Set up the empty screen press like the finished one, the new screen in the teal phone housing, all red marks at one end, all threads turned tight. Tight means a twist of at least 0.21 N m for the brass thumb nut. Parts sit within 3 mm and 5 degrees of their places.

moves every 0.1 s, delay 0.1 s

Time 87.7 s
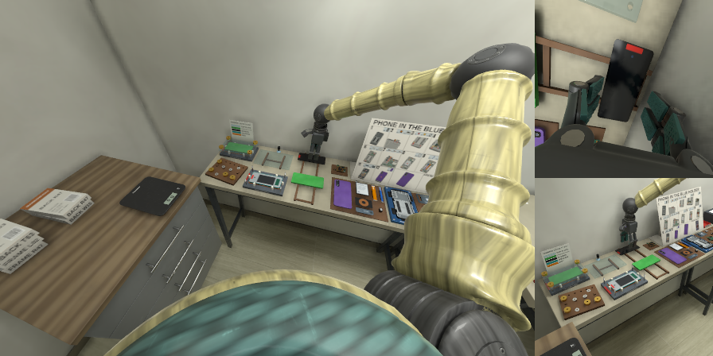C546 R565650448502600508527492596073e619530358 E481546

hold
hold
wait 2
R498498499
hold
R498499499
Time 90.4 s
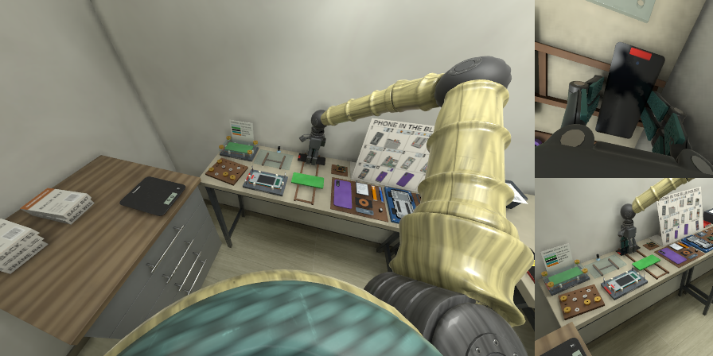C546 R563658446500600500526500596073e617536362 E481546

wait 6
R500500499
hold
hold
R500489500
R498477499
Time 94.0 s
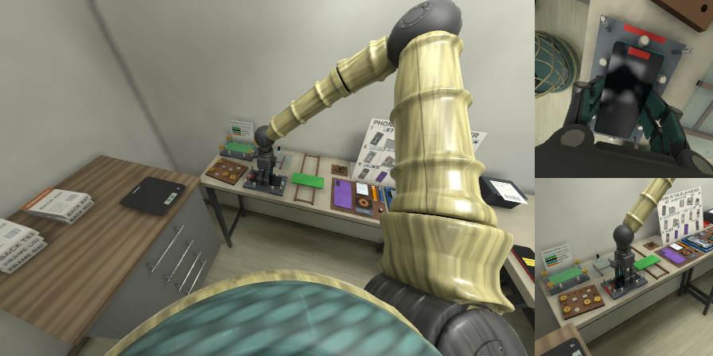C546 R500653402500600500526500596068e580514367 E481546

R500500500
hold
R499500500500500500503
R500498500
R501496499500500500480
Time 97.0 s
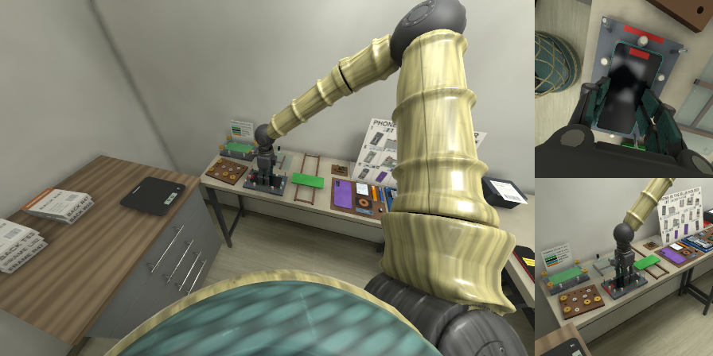C546 R500651402500600500527500596054e581514367 E481546

hold
R501490500
R505481500500500500505
R523480501
R544486502500500500511e540494483
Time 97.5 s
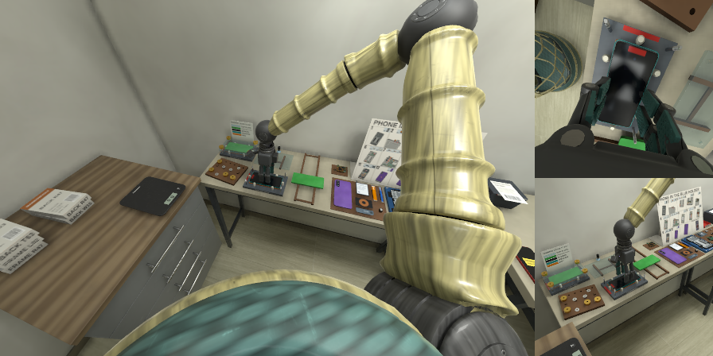C546 R502646402500600500527500596058e584512365 E481546

R558494503e549499480
R562498502500499500505e552503478
R562500502
R561499503500499499505
R560501503
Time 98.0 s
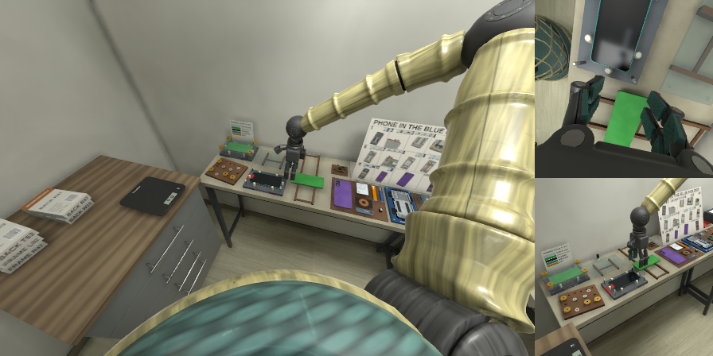C546 R533644404499600500526500597074e610512354 E481546

R556504502
R537511501
R518515501
R505511501
hold
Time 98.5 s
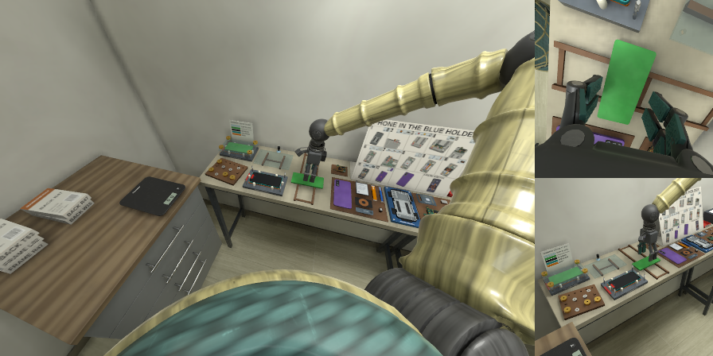C546 R553649405499600500525500597076e627518346 E481546

hold
hold
R497510499
R495519498
R496521498
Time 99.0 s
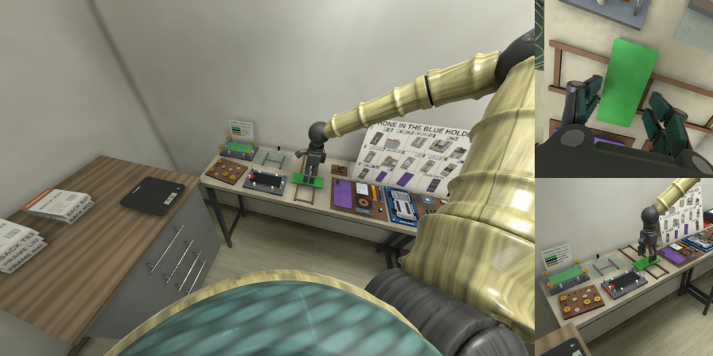C546 R552652405500600500525500597076e627519347 E481546

R498516499
R500509499
hold
hold
R499499500500499500487
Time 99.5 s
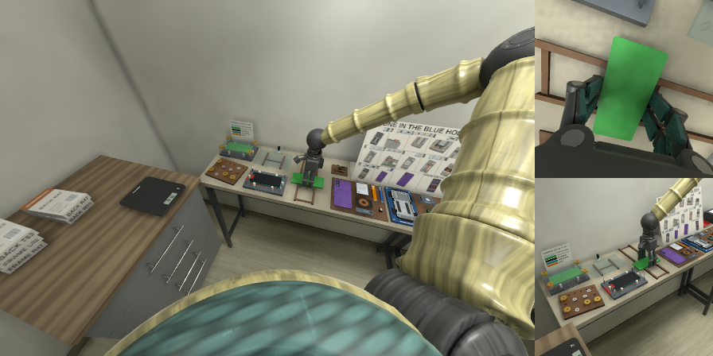C546 R552657404500600500525500597076e624522351 E481546

hold
R499500500500500500500
hold
hold
hold
R500491499
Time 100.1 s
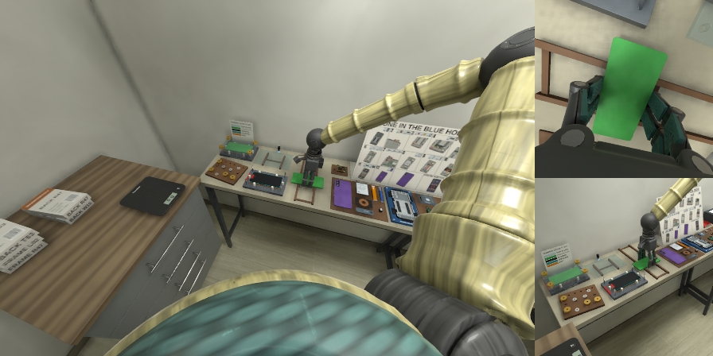C546 R551657404500600500525500597072e624522351 E481546

R499480500
R493467500
R484461499e496480491
R466471498e478480504
R449487498e461485519
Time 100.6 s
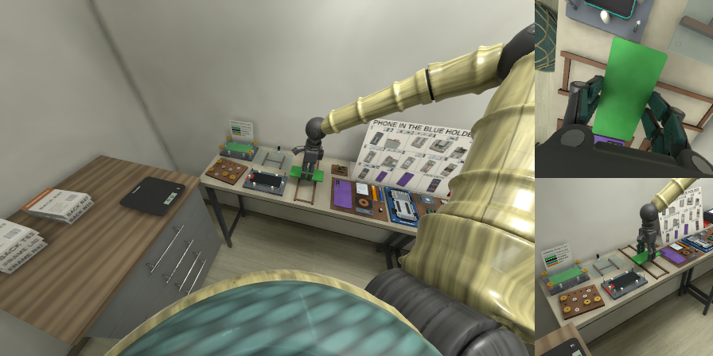C546 R547643404500600500525500597072e625516347 E481546

R441499499500501500500e452490525
R440500499
R442500497500501501500
R442500497
R444504498
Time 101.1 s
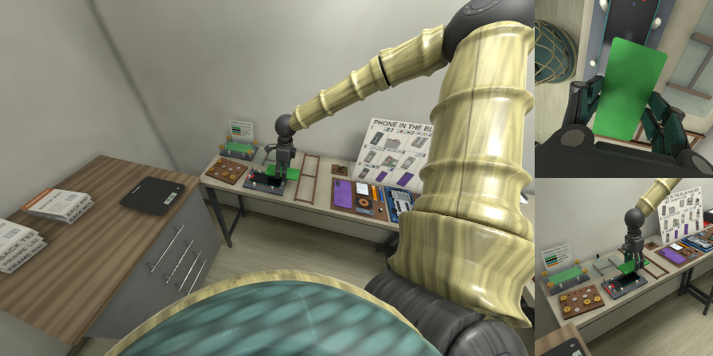C546 R517642403501600500526500597072e600510358 E481546

R450508498
R469513498
R488516499
R499511500
hold
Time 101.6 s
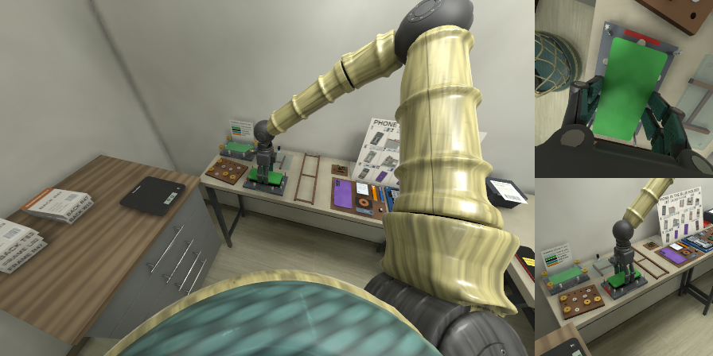C546 R499648402500600500526500597072e582512366 E481546

R500499500
hold
R500501499
R501505500
R501509500500501500500
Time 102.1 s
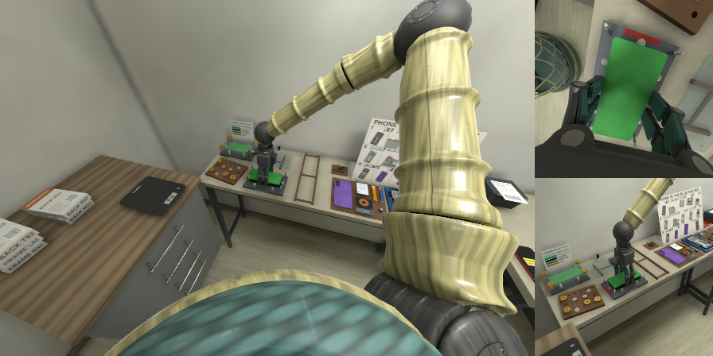C546 R500649402500600500526500597072e582513366 E481546

R500510500
R499508499e494502503
Re496500501
hold
R500502500
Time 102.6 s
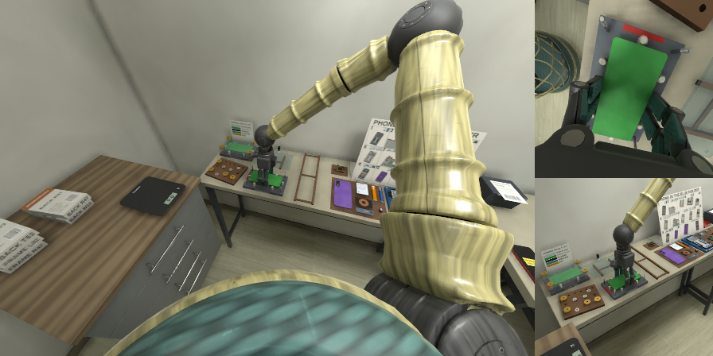C546 R500652402500600500527500596072e580514367 E481546

hold
hold
R500501500
R500500500500500500510
R500500500500500500508
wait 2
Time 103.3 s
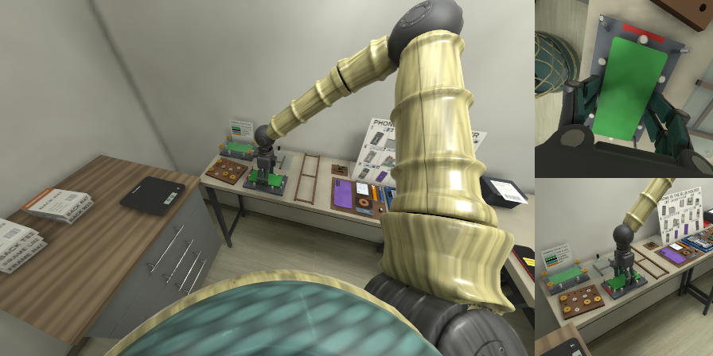C546 R500652402500600500527500596080e580514367 E481546

R500498499
R500490499
R500481501501500500489
R501474509508500498500
R503472517517500495480
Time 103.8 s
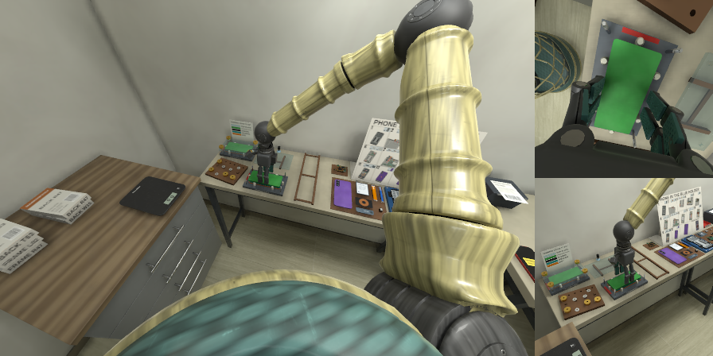C546 R500647403500600502527498596069e582512366 E481546

R504481525524500492500
R505492529528500491473
R506498531530500491500
R507499530530500491500
R507505528528500491490
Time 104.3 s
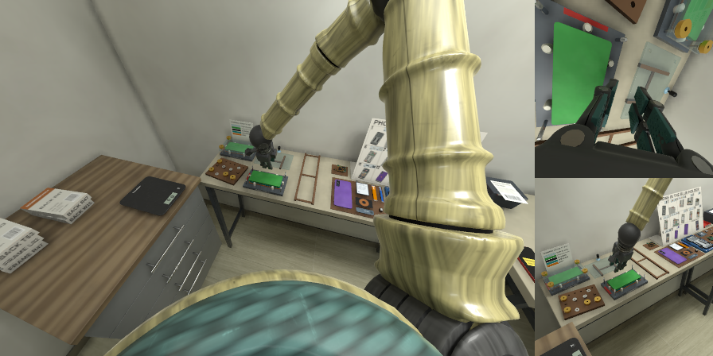C546 R503640417514587547524451584030e559493357 E481546

R505520523524500493500
R503531517518500495500
R501531509
R500522502
R500509499501499500500
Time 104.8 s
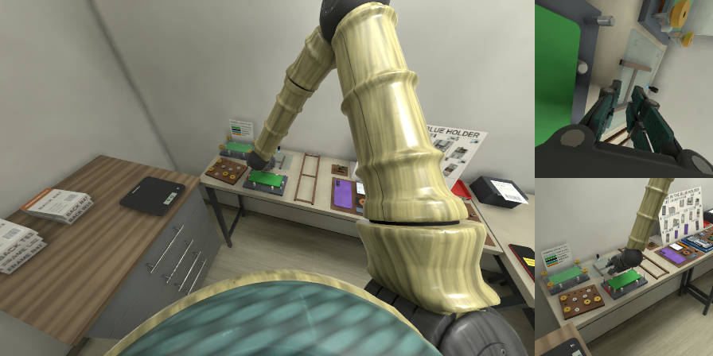C546 R505652426521568571519426565020e540506364 E481546

R500502499
hold
hold
hold
R502504503
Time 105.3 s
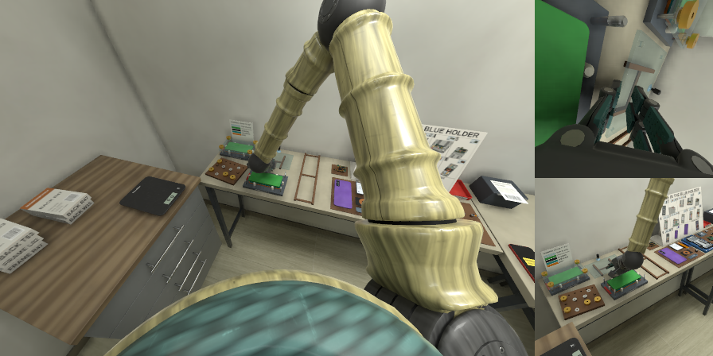C546 R505653427520567571518426565020e540507365 E481546

R503509506500501500500
R503510505
R501507502
R500503499
hold
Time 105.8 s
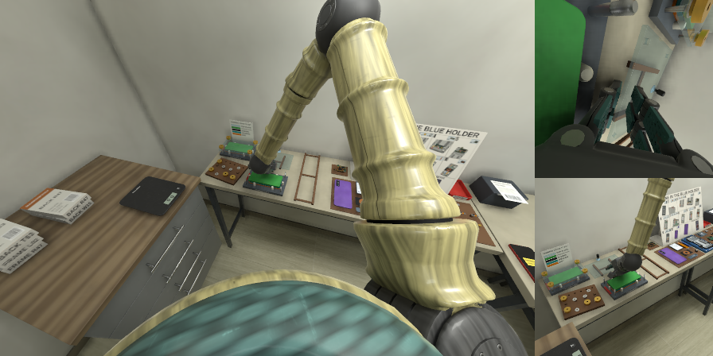C546 R506656429521567571519426564020e540510367 E481546

hold
hold
R501501502
R501500504
R501501505
R501501504500500500492
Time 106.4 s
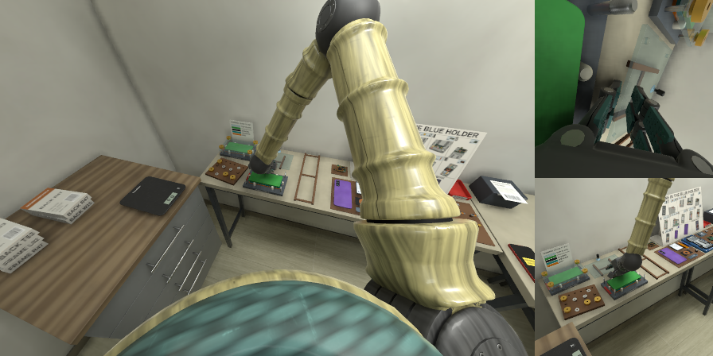C546 R507656429521567571518426565020e541510367 E481546

R500501501
R499501498
hold
R499499498500500500494
R500496499502500500500
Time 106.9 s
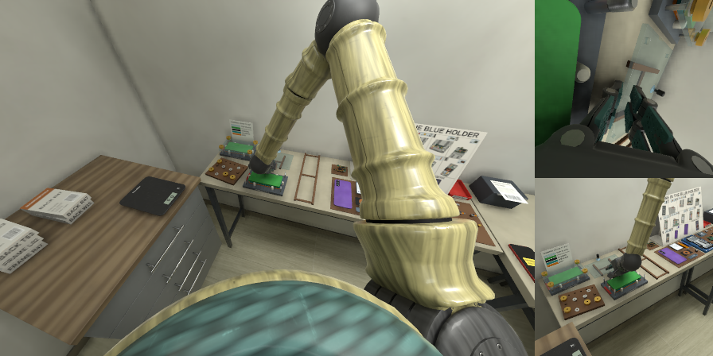C546 R507657429521567571518426564015e540510367 E481546

R500493499504500499500
R499492499506500498492
R499492499509500498500
R499493499512500497496
R500492500515500495494
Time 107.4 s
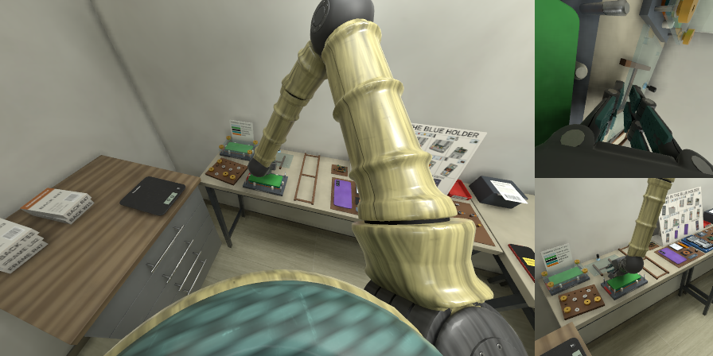C546 R506653429523559578516419556012e537510367 E481546

R500491500517500495495
R500491500516500495500
R500494500510500497500
R499498500504500499500
hold
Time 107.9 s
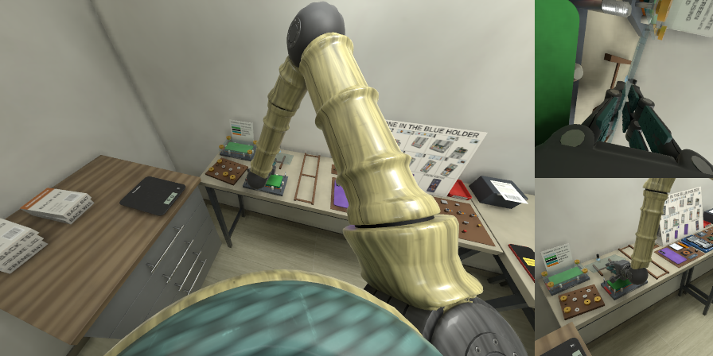C546 R507649429526535590510406534008e526516368 E481546

hold
hold
hold
R500491499
R499482497501500500500
R495479483504499499500
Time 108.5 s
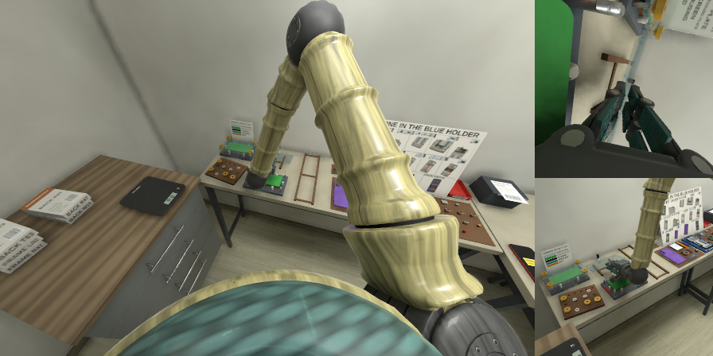C546 R507647429526534590510406533008e526515367 E481546

R491481468508499497500
R487490455511500496500
R485499448513500496500
R484505445514500496500e448529497
R485505445514500496500e447533496
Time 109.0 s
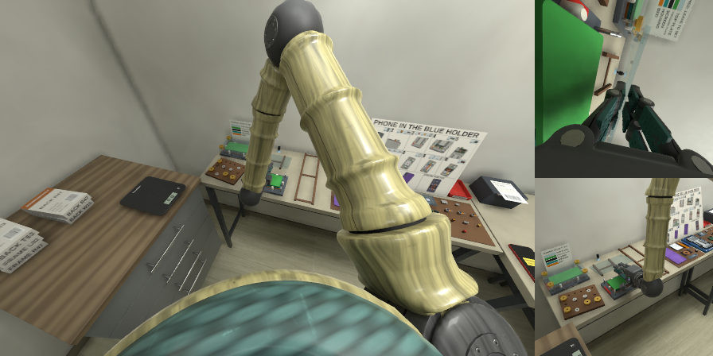C546 R501642408527518595505402517008e515514363 E481546

R485505447514500496500
R487505452513500497500
R491509466509500498500e459529490
R495511482505500498500e460519484
R497508492e475511489
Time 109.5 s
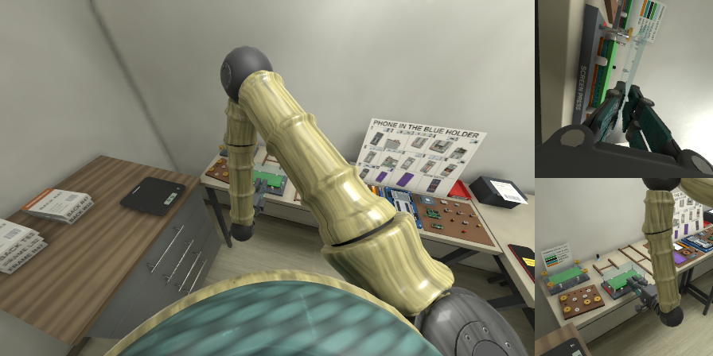C546 R495646385527497596500400497008e491531360 E481546

Re492504496
hold
hold
hold
R500500501
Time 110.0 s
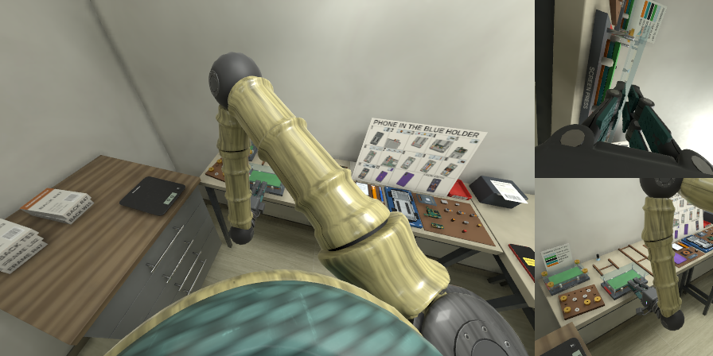C546 R495647384527496596499400496008e485533357 E481546

R502501504502501499500
R503503504
R501504502
R500504500
R500505499
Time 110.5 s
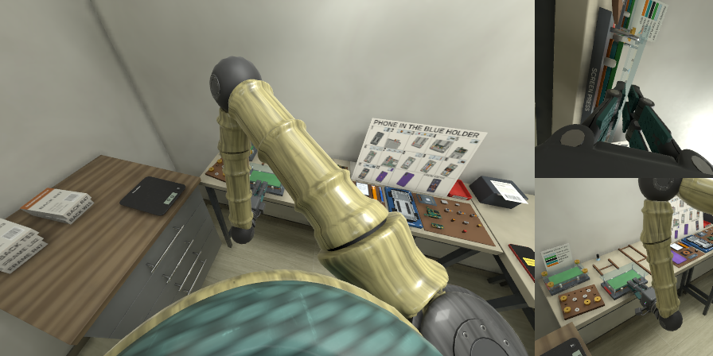C546 R496648386527495596498400495008e485535358 E481546

R500506499501500500500
R500505500
R500505500
R500505499
R500504499
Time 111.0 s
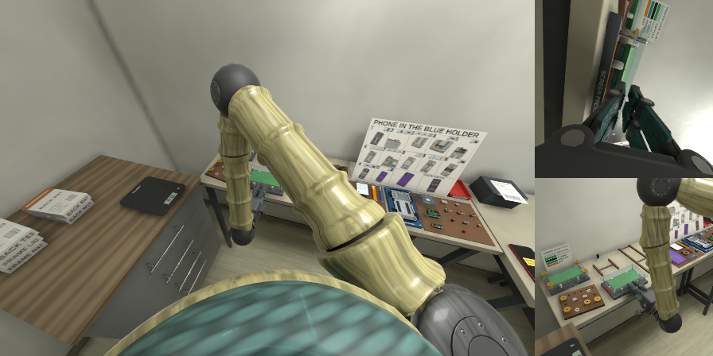C546 R496651386527494596498400495008e484539359 E481546

hold
hold
R500500500500500500507
hold
hold
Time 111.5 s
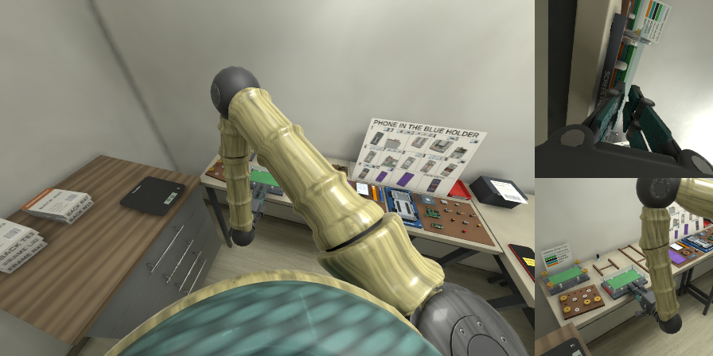C546 R496652386528495596498400495015e484540359 E481546

hold
R499500499
R498500494
R497499489
R497492491
R498482497
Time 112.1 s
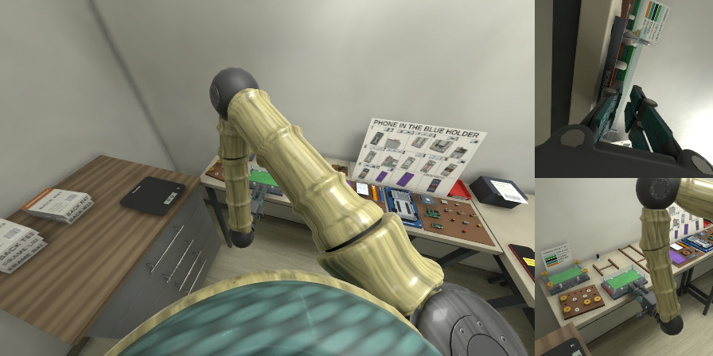C546 R495652383527494596498400495015e483540358 E481546

R497469504500501504500
R494461510501503510500
R487471520501505520500e529462501
R480488530501507530503e521472499
R477498534501508535500e523483504
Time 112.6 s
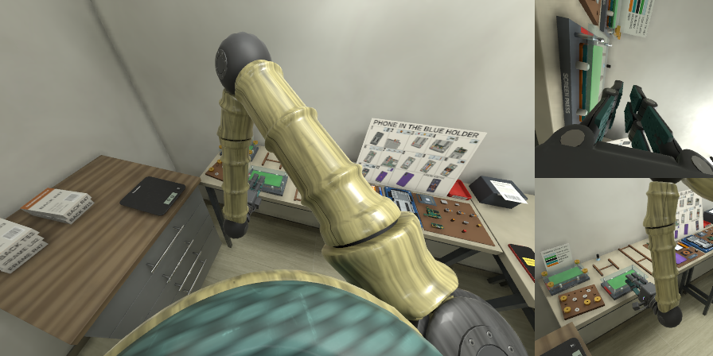C546 R491638387532499595514401494015e491524358 E481546

R475500534501508535500e533491513
R477501534501508536500e541498519
R478502535501507536503
R476501535502507536500
R475500534502507536500
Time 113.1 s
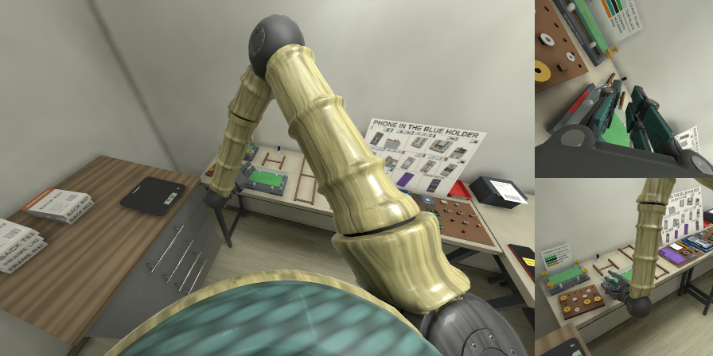C546 R478638405539521589570430486019e508520364 E481546

R476501534501507536500
R477503534501507535500
R479511530501506532500
R482520525501505527503
R489524515501503517500
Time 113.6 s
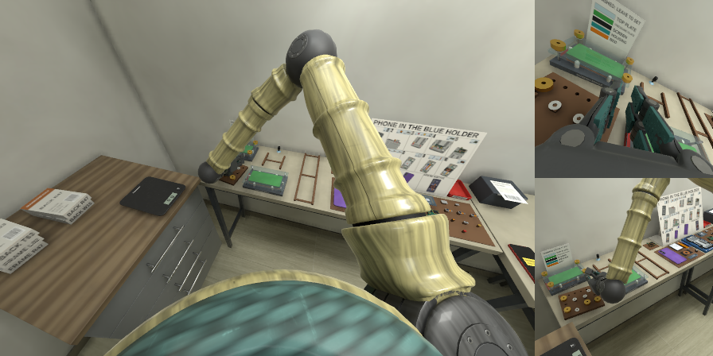C546 R465640423531543585595486473019e528528373 E481546

R496523505
R499515499
R500506498
hold
hold
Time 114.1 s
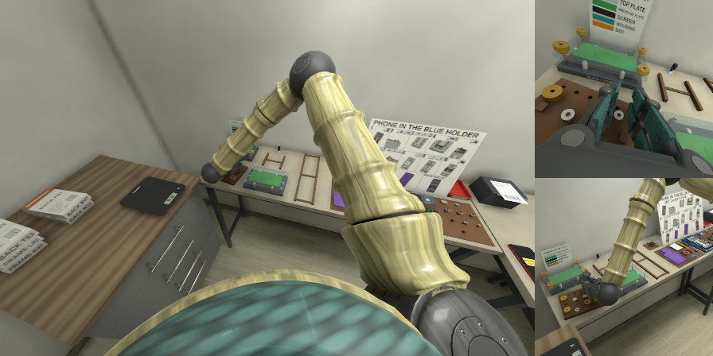C546 R463649427527546584595500470022e530536377 E481546

hold
hold
R500504500500505500500
R501507501500510500500e487509500
R500509501500508500500
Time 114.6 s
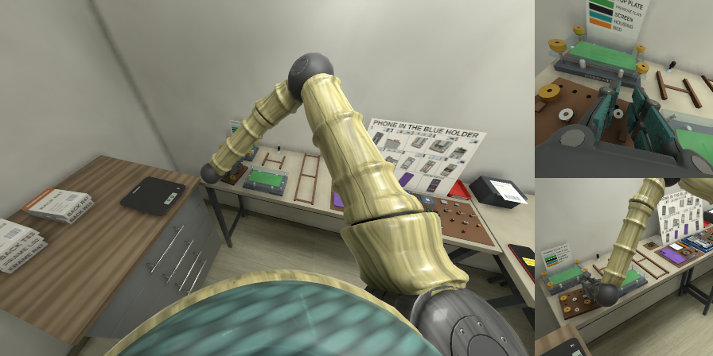C546 R463650427530547583594500466022e529537377 E481546

R500507500500504500500
R501504500
hold
hold
hold
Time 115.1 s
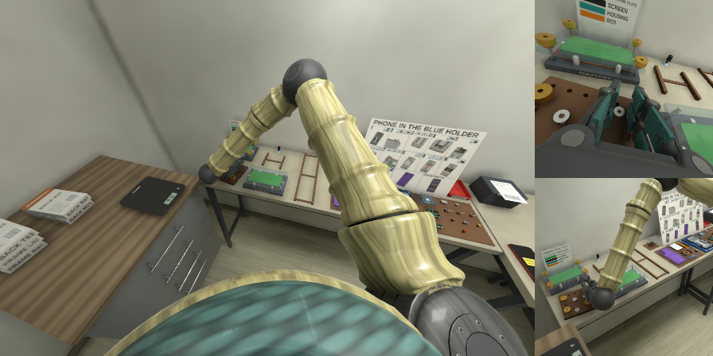C546 R463652427535547581592500460022e526540377 E481546

R499501499500500500496
hold
R499502500
R500502500500500500497
hold
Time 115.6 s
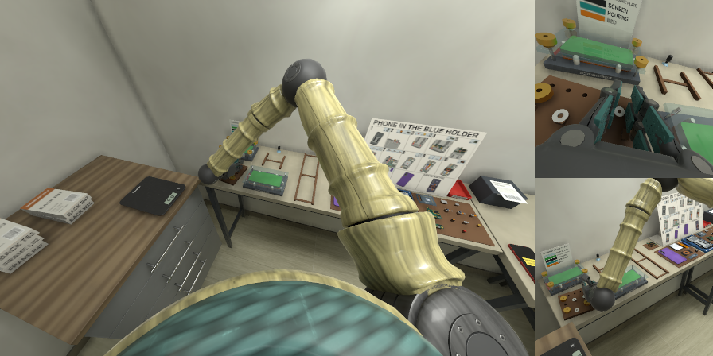C546 R463653427536546581592500460017e526540377 E481546

hold
hold
R500501500500500501496
hold
hold
hold
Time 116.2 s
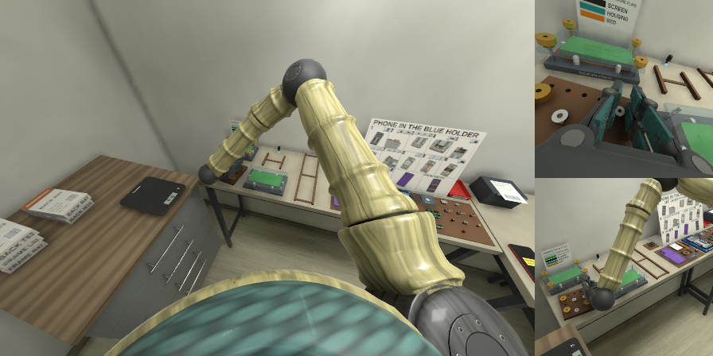C546 R463652427535547581592500460016e526540377 E481546

R500494500
R503485499
R516477496
R530474493
R539476491
R540481491500500499500
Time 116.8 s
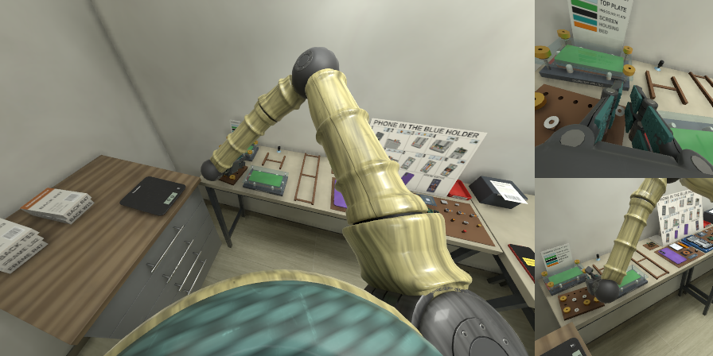C546 R470644425535547581592501460016e534533376 E481546

R530490492
R518499495
R507502498
R502501500
hold
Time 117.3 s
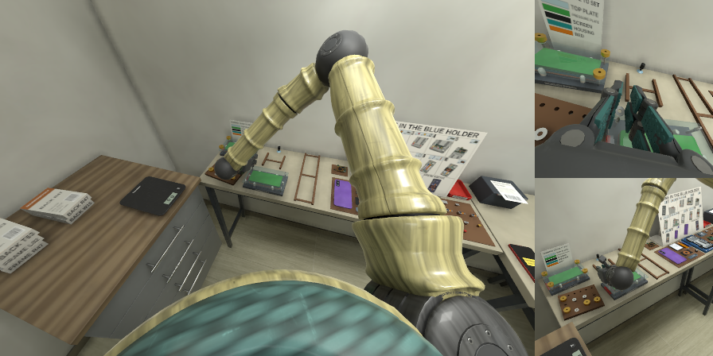C546 R483640422535546581592500461016e545527376 E481546

hold
R498502495
R497504492
R498504493
R499504497
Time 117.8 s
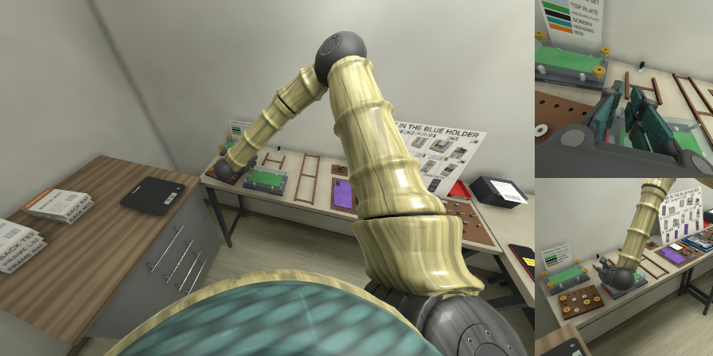C546 R483641420535547581592500460016e544527376 E481546

R500506499
R500507500
R499504500
R499501500500500500510
R500500499500500500506
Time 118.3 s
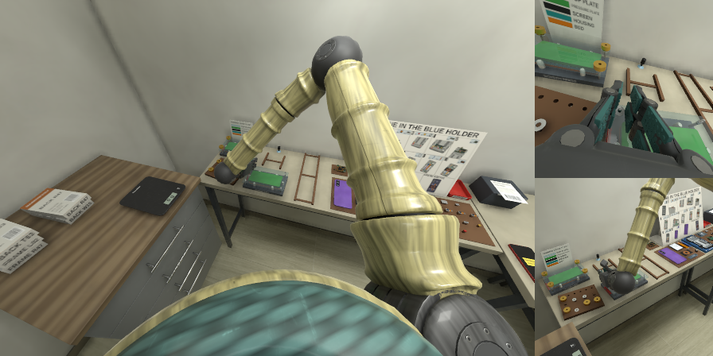C546 R483644419535546581592500460016e543529376 E481546

hold
R500500500
hold
hold
R496491500
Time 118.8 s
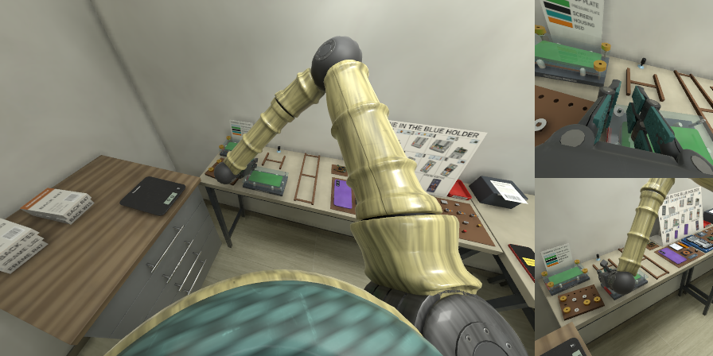C546 R483644420535546581592500460022e543529376 E481546

R488485501
R468490502500501500500
R450501504e458510499
R441509505500501500500e450519499
R444512505500501500500e453522498
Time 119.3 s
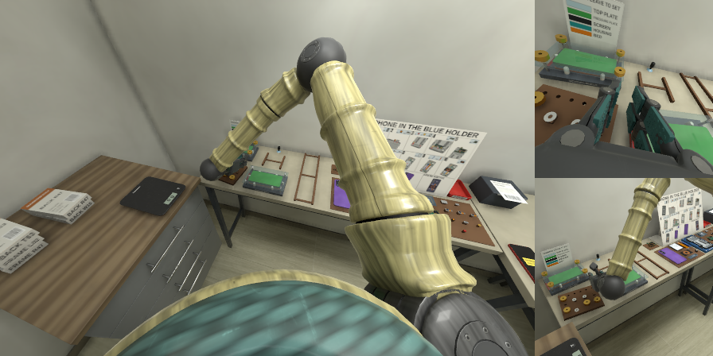C546 R467641421536547581591500459022e534530375 E481546

R463516502500501501500e467521499
R483518501
R496514500
hold
R499500499
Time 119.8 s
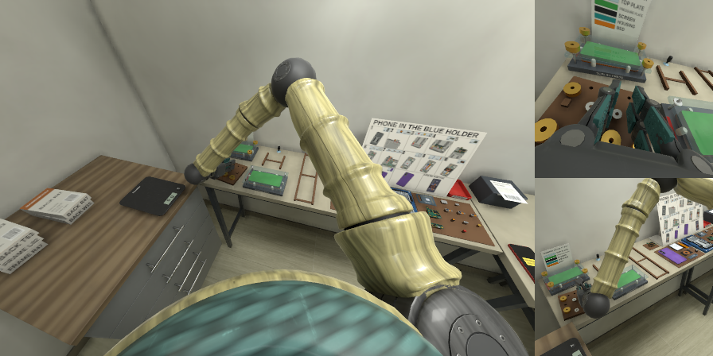C546 R453648422537547580591500458022e518539375 E481546

R500499499
R500501500
R500506500
R498511500
R498508499
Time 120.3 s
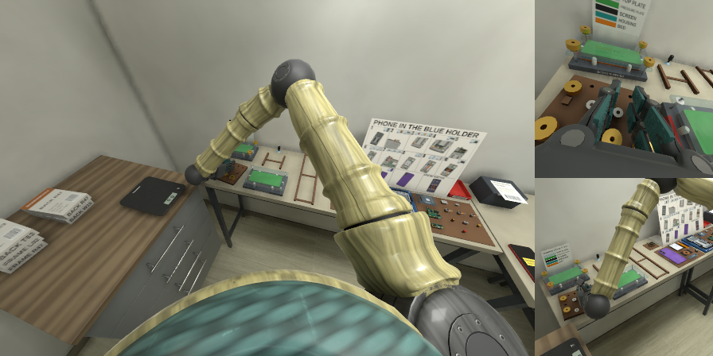C546 R453650422537547580591500458022e518540375 E481546

hold
R500499500
R500499500500500500491
hold
hold
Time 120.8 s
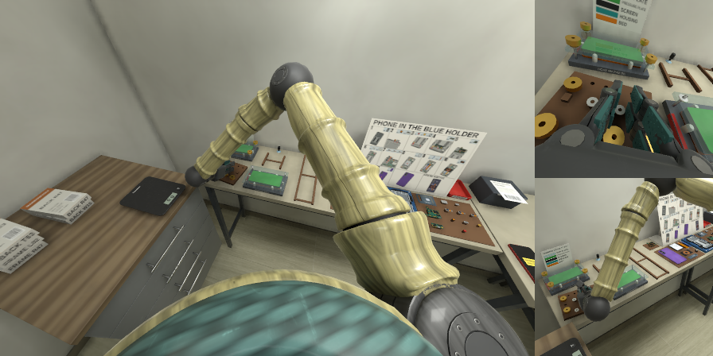C546 R453651422537547580591500458017e517542375 E481546

hold
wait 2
R502489498
R507479493
R522476479
R537480465500500500505
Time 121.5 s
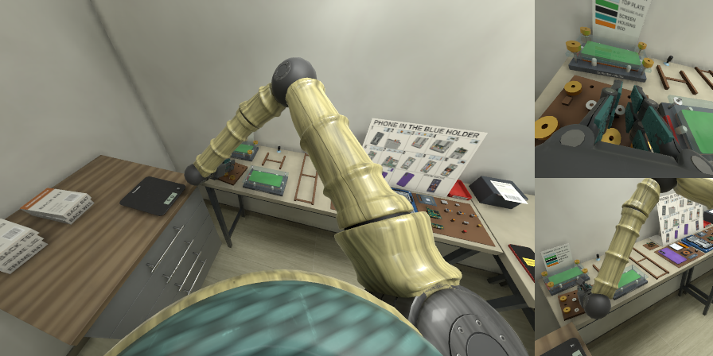C546 R454647420537547580591500458017e520538375 E481546

R545484458
R545487459
R535494468
R522501479e508494499
R510503490
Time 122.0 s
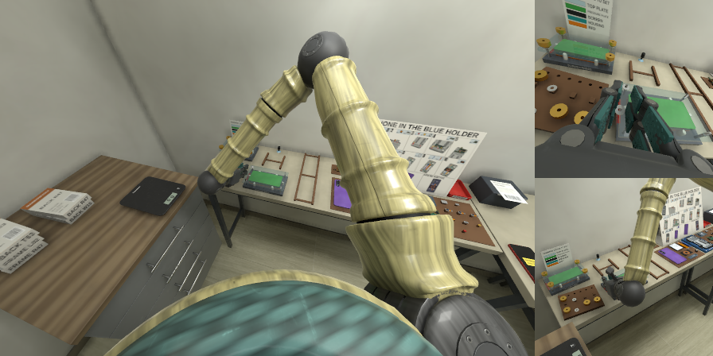C546 R474639402535547581591501459017e535527375 E481546

hold
hold
hold
hold
R497503495
